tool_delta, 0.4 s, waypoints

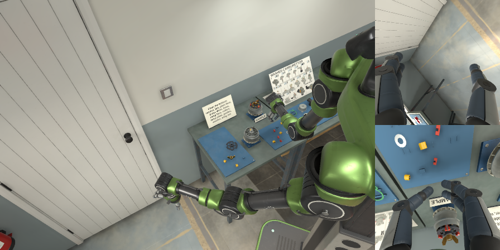R 449 1247 1203, -11 99 8, -93 -7 -36, 15, tips 0 -17 146, 12 16 147, -12 15 146. L -296 1165 578, -43 88 20, 79 48 -38, 126, tips 0 75 145, 12 -74 147, -12 -74 147. Base. Camera 2184, -11 71 70, 99 15 0

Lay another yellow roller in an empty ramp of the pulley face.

R503408545506515452500t500500500i500499500m500499500 L500500500500500500500 B500500500
